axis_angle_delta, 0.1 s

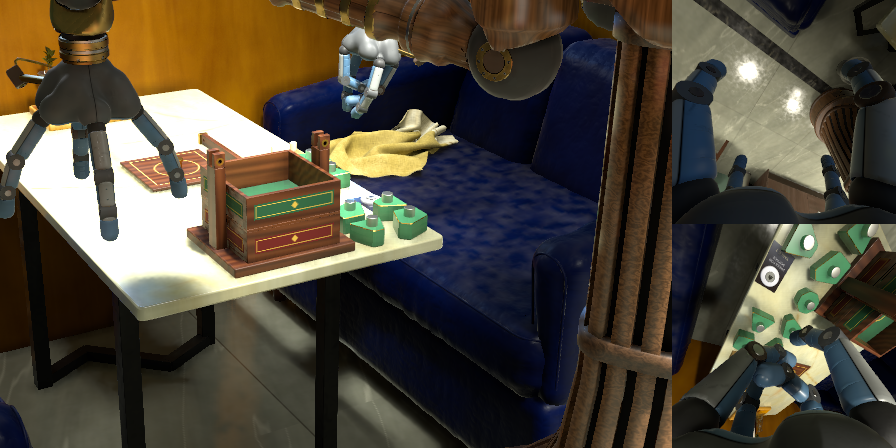R 643 -333 200, 20 24 -95, 63 72 31, 0, tips 0 11 161, 25 0 179, 0 -25 113, -25 0 179. L 490 642 359, 0 1 -100, 77 -64 -1, 195, tips 0 110 179, 110 0 179, 0 -110 179, -110 0 179. Base. Camera -433 1657 895, 45 -80 -39, -87 -49 2

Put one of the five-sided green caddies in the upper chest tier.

right position: 3.4 2.9 -4.4; rotation: 0.21 -0.29 -0.93 13.9; gripper: 0.0; thumb: 0.0 0.3 -0.4; index: 0.0 0.0 0.0; middle: 0.0 -0.1 0.0; ring: -0.1 0.0 0.0
left position: 0.0 0.0 0.0; rotation: -0.98 -0.09 0.19 0.1
base: 0.0 0.0 0.0
